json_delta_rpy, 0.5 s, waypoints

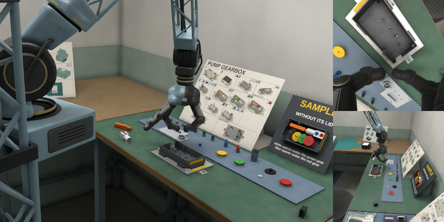R 624 -101 82, 1 0 -100, -50 87 0, 12, tips 0 -18 157, 30 125 157, 0 16 160, -30 121 161. Camera -465 -759 579, 79 53 -32, 57 -82 5

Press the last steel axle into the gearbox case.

{"arm": {"position": {"x": 170.3, "y": 102.2, "z": -6.8}, "rotation": {"roll": -0.1, "pitch": 0.1, "yaw": 3.2}, "thumb": {"thumb_x": 0.0, "thumb_y": 0.5, "thumb_z": 0.0}, "index": {"index_x": 0.0, "index_y": -0.3, "index_z": 0.3}, "middle": {"middle_x": 0.0, "middle_y": -0.6, "middle_z": 0.2}, "ring": {"ring_x": 0.0, "ring_y": 3.7, "ring_z": -4.1}}}
